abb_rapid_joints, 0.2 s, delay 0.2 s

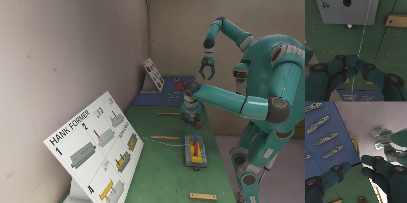R joints 134 81 -123 140 -76 61 92, 300 -222 190, 0 1 -100, -94 34 0, 16, tips 0 -17 145, 12 16 147, -12 16 147. L joints 34 59 -16 97 -90 90 27, 436 285 74, -1 -47 -88, 100 -2 -1, 0, tips 0 7 144, 12 -5 143, -12 -4 143. Torso joints 477. Base. Camera 488 1163 494, 14 -93 -33, -99 -14 -3
T_ROB_R: MoveAbsJ [134.2,80.6,-123.2,139.8,-75.9,61.4,92.1], vmax, fine, tool0;
T_ROB_R: g_MoveTo 16.2;
T_ROB_R: Set_thumb [0.0,-17.2,145.3];
T_ROB_R: Set_index [11.5,16.2,146.5];
T_ROB_R: Set_middle [-11.5,16.1,146.6];
T_ROB_L: MoveAbsJ [34.3,59.3,-16.3,97.4,-90.3,89.8,27.1], vmax, fine, tool0;
T_ROB_L: g_MoveTo 0.0;
T_ROB_L: Set_thumb [0.0,7.0,144.3];
T_ROB_L: Set_index [11.5,-4.5,143.4];
T_ROB_L: Set_middle [-11.5,-3.8,143.1];
Set_torso [476.6];
Set_base [0.0,0.0,0.0];

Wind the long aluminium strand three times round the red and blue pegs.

T_ROB_R: g_MoveTo 16.6;
T_ROB_R: Set_thumb [0.0,-16.8,145.1];
T_ROB_R: Set_index [11.5,16.0,146.5];
T_ROB_R: Set_middle [-11.5,16.1,146.1];
T_ROB_L: MoveAbsJ [32.2,60.6,-15.2,99.6,-88.3,90.5,25.1], vmax, fine, tool0;
T_ROB_L: Set_thumb [0.0,3.8,142.9];
T_ROB_L: Set_index [11.5,-2.4,142.6];
T_ROB_L: Set_middle [-11.5,-2.9,142.7];
Set_base [0.1,-0.2,0.0];
